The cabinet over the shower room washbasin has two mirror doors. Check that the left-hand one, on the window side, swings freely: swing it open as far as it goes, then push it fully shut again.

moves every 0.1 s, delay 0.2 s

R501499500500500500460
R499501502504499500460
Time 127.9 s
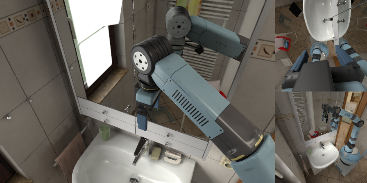C540 R512618360500600500543500591094e582609290

R498505506510497499460
R496509508515495498460
R495512511517495497460
R493515512518495497460
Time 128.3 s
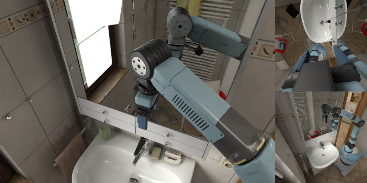C540 R512620362501600509540491591078e583609288

R492516513519494498465
R491516512520494498500
R491517511520494498500
R491518511519494498500
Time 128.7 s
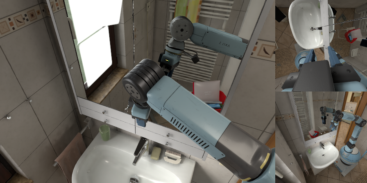C540 R509626367503594535532466589042e588608283

R491517510519494498500
R491517510519494498500
R491517509519494498500
R491516509519494497500
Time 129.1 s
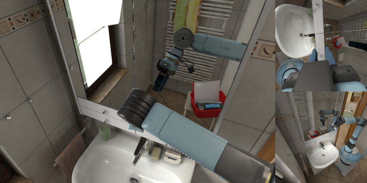C540 R504634372502581559523442578029e593608277

R490516509519494497500
R490516509519495498500
R491516509519495498500
R490515510519494498500
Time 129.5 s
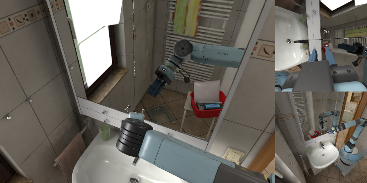C540 R501641376500564577515424564029e596609274

R491514511519494498500
R491513512519494498500
R490512515519494497500
R491508516519494497500
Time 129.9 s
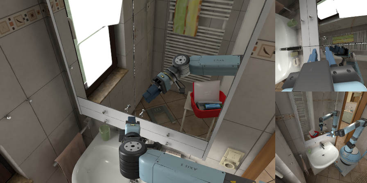C540 R496649381494538592508408538029e596609273

R493504517519494498500
R495499515518495498500
R496497513515495498500
R497497508510497498500
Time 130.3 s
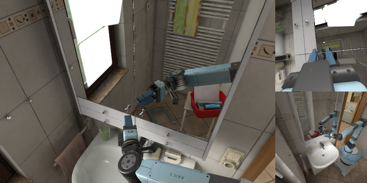C540 R493652387487512598502401512029e591608276

R500497503505499500500
hold
hold
hold
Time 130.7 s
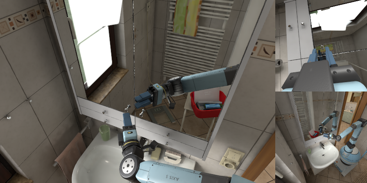C540 R491651390483500599500400500029e589608279

hold
hold
R501498500
hold
R501498499
R501498499
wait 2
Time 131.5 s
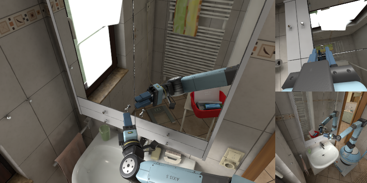C540 R492651390483500599500400500029e589608279

R498498507
R496497515
R495498519
R496498518
R498498515
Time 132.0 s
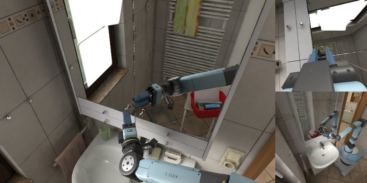C540 R491651393483500599500400500029e587608280

R499498510500499500470
R500498505
R500499502
R500499501
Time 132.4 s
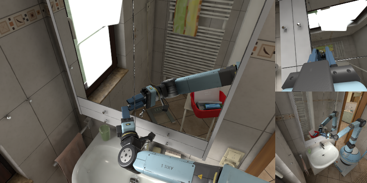C540 R489650400483500599500400500029e584608284

hold
hold
hold
hold
